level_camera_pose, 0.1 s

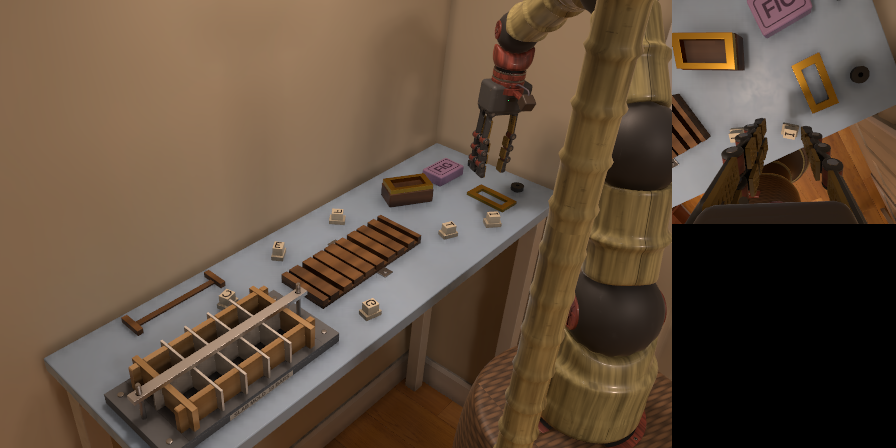R 338 705 1278, -6 100 -6, 94 7 33, 44. Camera 834, 1 56 83, 100 -2 0
R585676569494600494594507533044

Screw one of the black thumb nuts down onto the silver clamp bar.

R595677579497600497598504518044
